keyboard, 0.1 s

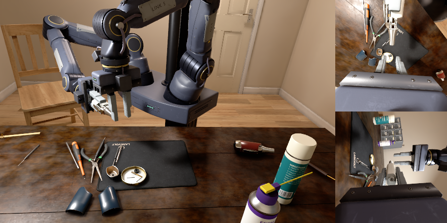R -182 326 627, 64 0 -77, -1 -100 0, 26. L -105 300 534, 8 99 -7, 79 -2 61, 27. Camera 454, 3 47 88, 100 -6 0

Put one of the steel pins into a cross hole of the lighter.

R> x25 L> d2 f3 s6 i1 e6 x19
